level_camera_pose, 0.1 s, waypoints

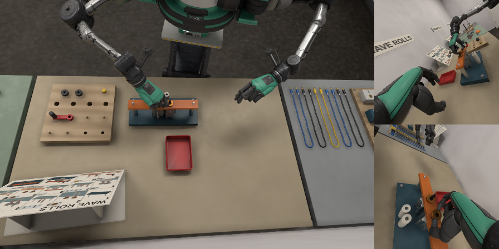R -49 798 439, 6 100 1, 82 -5 -57, 14, tips 18 27 107, 18 66 108, 7 45 62, -10 43 56, -22 42 51. L 299 749 454, -42 87 -27, 74 50 46, 50, tips 15 -14 124, 24 -79 126, 6 -79 126, -10 -41 66, -22 -39 59. Base. Camera 924, 9 91 40, 100 -9 0
R488700360506600501582495443014t500500500i500500500m500500500r500500500l500500500 L575687364458587473574550546050t500500500i500500500m500500500r500500500l500500500 B500500500

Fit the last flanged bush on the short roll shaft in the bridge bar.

R488701360506600501582495443000t501511495i502489494r500499500 L575687363458587474574550545050t499501500i500499500r500500499
